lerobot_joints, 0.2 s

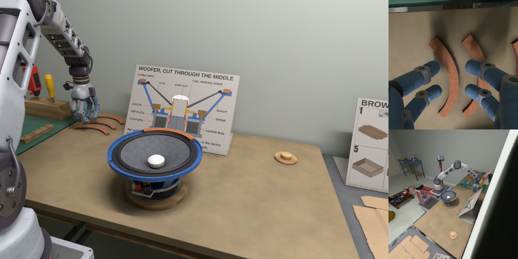R joints -23 45 81 0 55 24, 912 253 50, 0 0 -100, 100 -2 0, 32, tips 18 -24 147, 18 24 147, -18 24 147, -18 -24 147. Torso joints 330. Base. Camera 108 -412 488, 87 21 -45, 26 -96 5
{"j1.pos": -22.7, "j2.pos": 44.5, "j3.pos": 80.5, "j4.pos": -0.1, "j5.pos": 55.3, "j6.pos": 24.1, "grip.pos": 25, "thumb_x.pos": 18.4, "thumb_y.pos": -24.2, "thumb_z.pos": 147.0, "index_x.pos": 18.4, "index_y.pos": 23.7, "index_z.pos": 146.7, "middle_x.pos": -18.4, "middle_y.pos": 24.0, "middle_z.pos": 146.6, "ring_x.pos": -18.4, "ring_y.pos": -24.4, "ring_z.pos": 146.7, "t1.pos": 330.0, "forward.pos": 0.0, "left.pos": 0.0, "turn_left.pos": 0.0}

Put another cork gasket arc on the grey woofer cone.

{"j1.pos": -22.9, "j2.pos": 45.1, "j3.pos": 80.4, "j4.pos": -0.1, "j5.pos": 54.8, "j6.pos": 24.8, "grip.pos": 25, "thumb_x.pos": 18.4, "thumb_y.pos": -24.3, "thumb_z.pos": 146.9, "index_x.pos": 18.4, "index_y.pos": 24.0, "index_z.pos": 146.8, "middle_x.pos": -18.4, "middle_y.pos": 24.1, "middle_z.pos": 146.9, "ring_x.pos": -18.4, "ring_y.pos": -24.2, "ring_z.pos": 147.0, "t1.pos": 330.0, "forward.pos": 0.1, "left.pos": 0.2, "turn_left.pos": 0.0}
